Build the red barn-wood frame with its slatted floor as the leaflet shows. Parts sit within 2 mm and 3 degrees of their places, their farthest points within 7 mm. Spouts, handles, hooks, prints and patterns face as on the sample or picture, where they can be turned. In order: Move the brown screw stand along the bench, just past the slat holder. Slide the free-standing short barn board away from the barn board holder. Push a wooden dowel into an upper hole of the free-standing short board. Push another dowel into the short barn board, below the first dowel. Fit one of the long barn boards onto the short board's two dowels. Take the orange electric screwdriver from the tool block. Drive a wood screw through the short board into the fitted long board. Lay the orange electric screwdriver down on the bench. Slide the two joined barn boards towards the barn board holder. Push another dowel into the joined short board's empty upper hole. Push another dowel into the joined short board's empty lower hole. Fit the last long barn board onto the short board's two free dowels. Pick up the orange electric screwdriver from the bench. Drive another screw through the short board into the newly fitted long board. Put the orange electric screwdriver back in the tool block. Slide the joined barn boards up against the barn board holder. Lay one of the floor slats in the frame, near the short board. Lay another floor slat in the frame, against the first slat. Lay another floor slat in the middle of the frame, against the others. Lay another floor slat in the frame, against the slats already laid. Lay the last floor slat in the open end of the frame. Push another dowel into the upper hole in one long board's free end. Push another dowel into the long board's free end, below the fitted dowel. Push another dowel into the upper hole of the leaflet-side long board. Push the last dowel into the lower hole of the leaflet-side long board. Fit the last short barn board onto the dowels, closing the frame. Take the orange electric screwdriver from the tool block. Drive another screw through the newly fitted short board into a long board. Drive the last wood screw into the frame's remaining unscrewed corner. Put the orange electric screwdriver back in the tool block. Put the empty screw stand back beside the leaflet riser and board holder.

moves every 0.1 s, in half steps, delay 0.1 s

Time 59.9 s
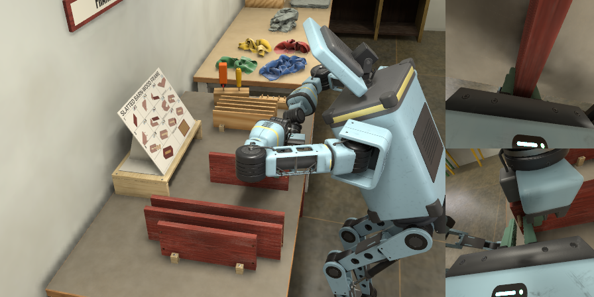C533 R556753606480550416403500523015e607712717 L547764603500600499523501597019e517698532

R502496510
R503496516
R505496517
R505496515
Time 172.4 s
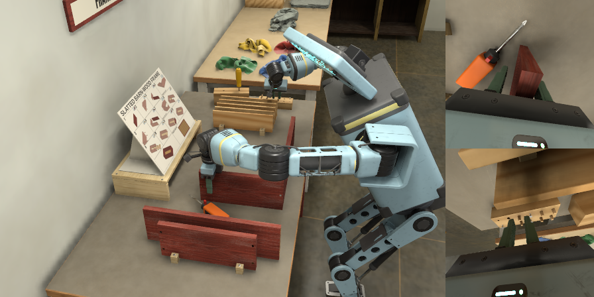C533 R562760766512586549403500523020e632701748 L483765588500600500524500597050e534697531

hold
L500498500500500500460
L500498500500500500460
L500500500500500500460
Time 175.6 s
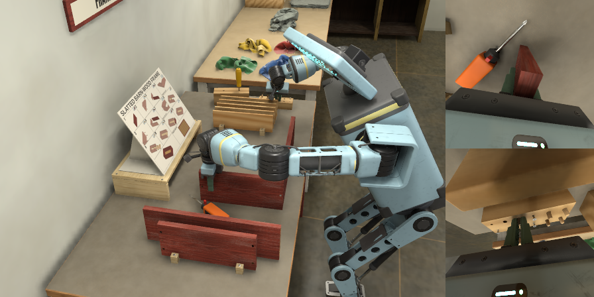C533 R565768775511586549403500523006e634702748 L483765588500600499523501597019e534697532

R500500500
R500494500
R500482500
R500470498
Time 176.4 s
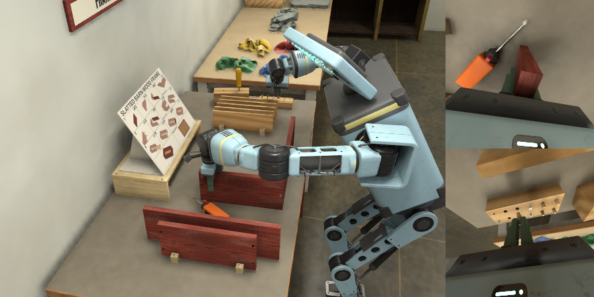C533 R564758773510588546403500522006e635701748 L483765588500600499523501597019e534697531

R467434434479502506500
R462440425475502506500
R458456418474500504500
R455470410474500504500
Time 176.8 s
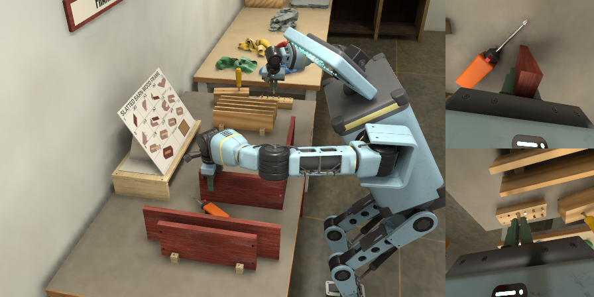C533 R556744757507595530403500523006e630700748 L483765588500600499523501597019e534697532

R452486404475500506500
R451496401475500506500
R449502399475500506500e450488494 Le500500498
R449502399475500506500e450488492
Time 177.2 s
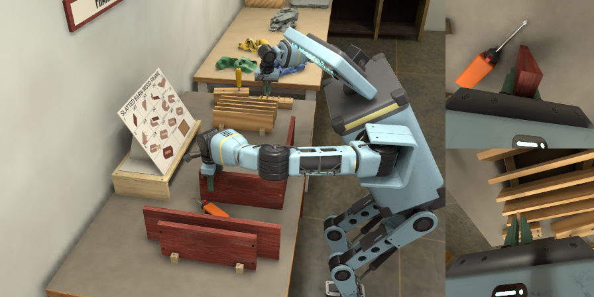C533 R545741736503599512403500523006e620698747 L483765588500600499523501597019e534697532

R449500399475500506500e448492490
R449502399475500506500e447494488
R449500399475500506500e449494486
R449500399475500506500
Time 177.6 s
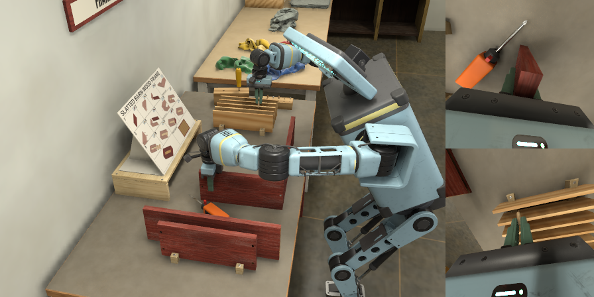C533 R535741716499600495403500523006e608696745 L483765588500600499523501597019e534697531

R449500399475500506500
R449498399475500506500
R451498399475500506500
R449498399473500506500e447502474
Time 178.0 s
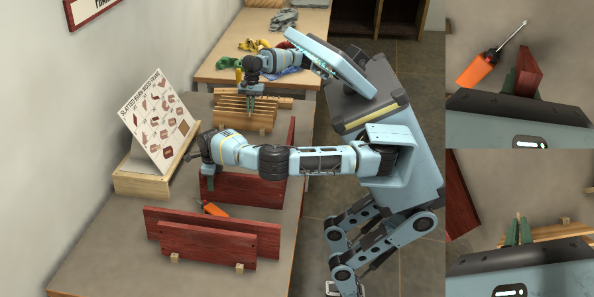C533 R522741691494596474403500523006e595697741 L483765588500600499523501597019e534697532

R449500399473500506500e449502472
R449500399475500506500e446510468
R449502399475502506500e448512466
R449504399475502506500
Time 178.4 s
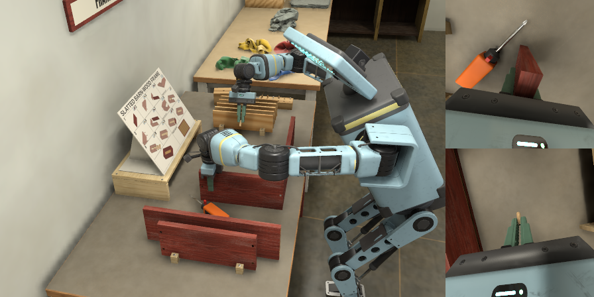C533 R511741669490589456403501523006e583698735 L483765588500600499523501597019e534697531

R449504401475500508500
R451508399475500508500
R449508401475500506500
R449510401475500506500e453528449
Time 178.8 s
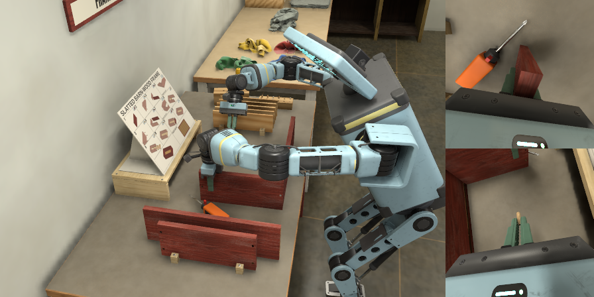C533 R500742646486579440403500523006e572703725 L483765588500600499523501597019e534697532

R450512403475500508500e455524447
R450510403477502508500e458536440
R452510402477502506500e461540435
R452510404475500506500e462538429
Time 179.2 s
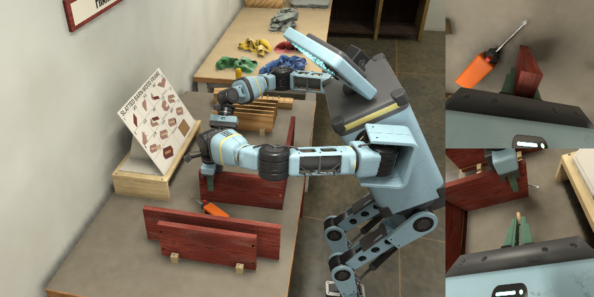C533 R488744624483565426403500523006e561710713 L483765588500600499523501597019e534697531

R456510416477500506500
R462506427481500505500
R474506450488500504500
R483504470492502503500
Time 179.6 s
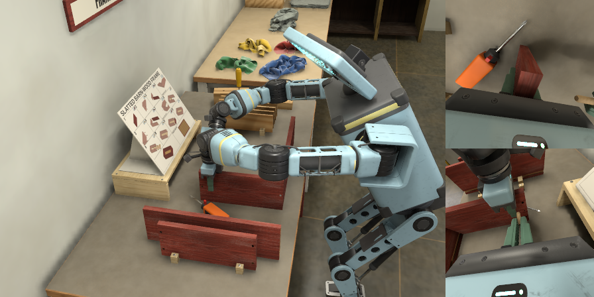C533 R479746606481552417403501522006e554718698 L483765588500600499523501597019e534697532

R492500487
hold
hold
R498504500
R497506494
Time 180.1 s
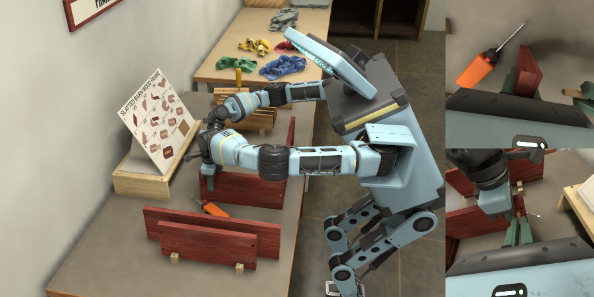C533 R478746604480550416403500524006e553720694 L483765588500600499523501597019e534697532

R494512487
R491518481
R491522479
R491520481
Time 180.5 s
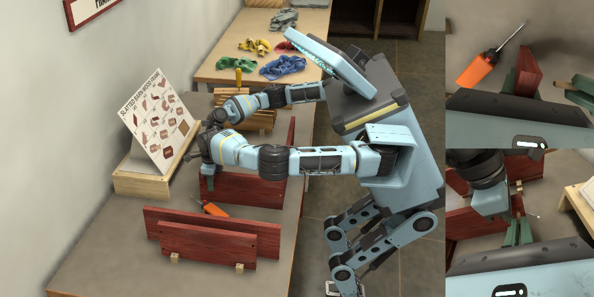C533 R476749601480550416403500523006e552721690 L483765588500600499523501597019e534697532

R493514485
R494510491500500502500
R497504494
hold
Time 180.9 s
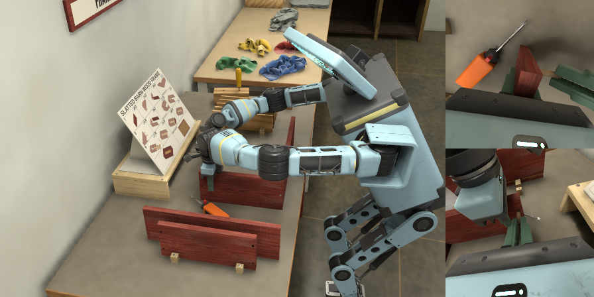C533 R475752598480550416403500523006e551723686 L483765588500600499523501597019e534697532

R499498496
R499500494
R498500490
R498500490
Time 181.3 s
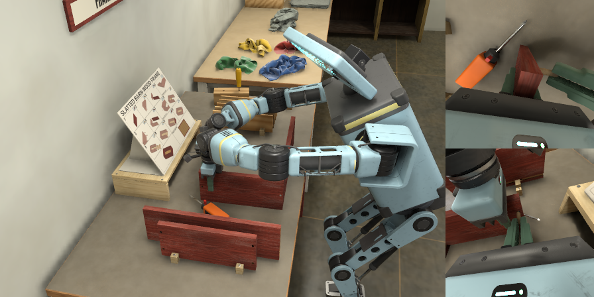C533 R475753597480550416403500523006e551723685 L483765588500600499523501597019e534697532

R498500490
R497500492
hold
R499498494
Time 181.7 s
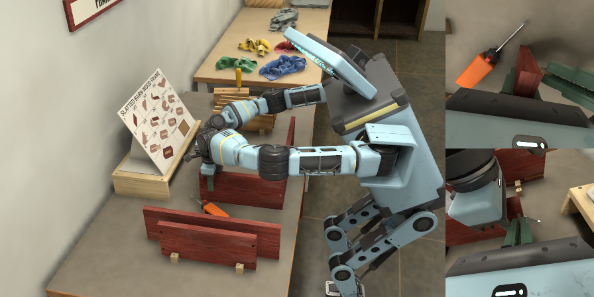C533 R474753596480550416403500523006e550723683 L483765588500600499523501597019e534697532

L500500500
L500500500502502500500
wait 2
R499498494
R498498490
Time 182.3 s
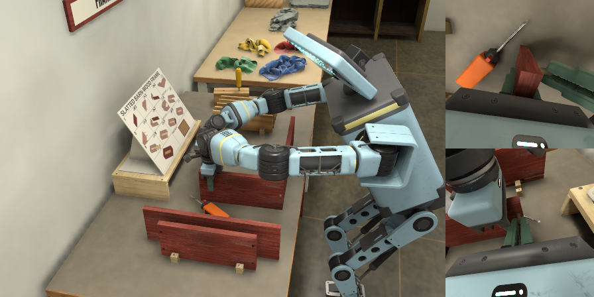C533 R474753595480550416403500523006e550723683 L483765588500600499522501597019e534697531

R498498488
R498498488
R499498492
R499498496500500500510e498494498
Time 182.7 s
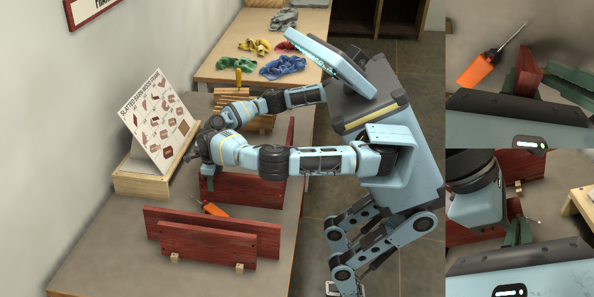C533 R474753595480550416403500523006e550723682 L483765587500600499522501598019e534697531

R499498496500500500509e498494498
Re498498498
hold
R500500502
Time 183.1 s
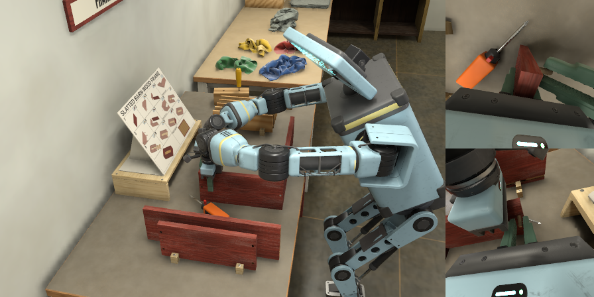C533 R474752594480551416403500523015e550722682 L483765587500600499522501598019e534697531

R501500504
R501500506
R504498512
R505496515
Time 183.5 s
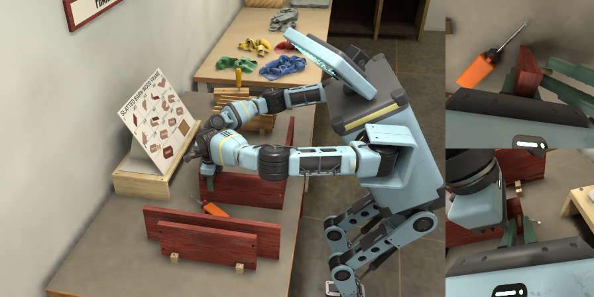C533 R474752595480551416403500523015e550722683 L483765587500600499522501597019e534697531

R503496518
R505496515
R504496512
R501498508
